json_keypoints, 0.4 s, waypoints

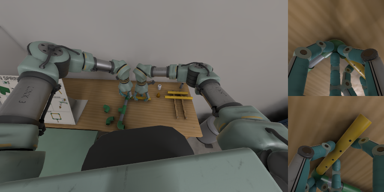R 527 -43 21, 1 1 -100, -98 17 -1, 39, tips 0 -10 147, 26 23 147, -33 20 148. L 541 59 38, 1 1 -100, 91 -42 1, 9, tips 0 12 145, 16 -4 146, -7 -6 145. Base. Head -7 53. Camera 98 -9 601, 60 -7 -80, -12 -99 0
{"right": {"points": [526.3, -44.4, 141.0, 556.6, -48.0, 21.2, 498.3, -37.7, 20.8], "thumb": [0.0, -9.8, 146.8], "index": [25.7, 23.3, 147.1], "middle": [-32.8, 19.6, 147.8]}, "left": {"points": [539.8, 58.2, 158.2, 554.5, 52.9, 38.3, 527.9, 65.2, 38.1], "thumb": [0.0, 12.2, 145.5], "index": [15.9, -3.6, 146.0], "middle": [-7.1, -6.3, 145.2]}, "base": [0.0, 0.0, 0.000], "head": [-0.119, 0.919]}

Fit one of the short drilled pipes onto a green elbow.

{"right": {"points": [520.8, -43.2, 141.6, 554.4, -47.5, 21.9, 490.0, -35.8, 21.3], "thumb": [0.0, -12.5, 145.9], "index": [29.0, 26.1, 147.3], "middle": [-36.4, 21.5, 148.0]}, "left": {"points": [538.6, 58.5, 146.8, 548.2, 55.3, 26.8, 530.0, 63.7, 26.8], "thumb": [0.0, 7.9, 143.7], "index": [6.4, -3.3, 142.3], "middle": [-1.9, -0.5, 142.6]}, "base": [0.1, 0.0, 0.000], "head": [-0.121, 0.919]}
